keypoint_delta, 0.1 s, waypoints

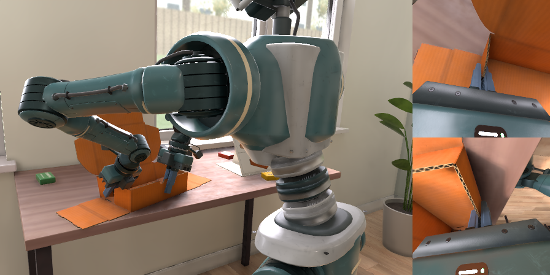R -112 375 972, -24 94 -24, 77 3 -64, 2. L -286 378 937, -50 78 38, 61 1 79, 3. Base. Camera 410, 1 20 98, 100 -4 0

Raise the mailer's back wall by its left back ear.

R498501502502500498495500503 L498501501522506519486505472 B500500500
